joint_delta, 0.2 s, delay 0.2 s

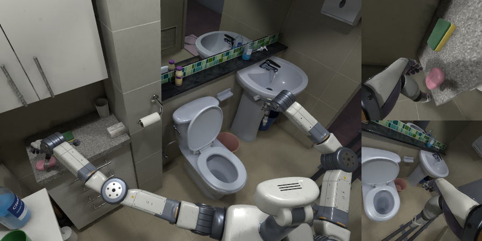R joints 113 10 -76 69 -107 95 -124, 625 4 196, 0 0 -100, 100 0 0, 96, tips 15 -12 123, 21 106 124, 4 106 125, -13 107 122, -28 104 102. L joints 24 97 -4 25 64 -59 -28, 180 993 67, -35 33 -88, -66 -75 -2, 76, tips 15 -1 125, 21 -92 126, 4 -92 125, -12 -93 122, -27 -91 109. Torso joints 462. Camera -265 275 988, 68 12 -72, 23 -97 5

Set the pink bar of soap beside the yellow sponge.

R500499500498500500500500 L509486491494490514504501t500500500i500500500m500499500r500500500l499497499
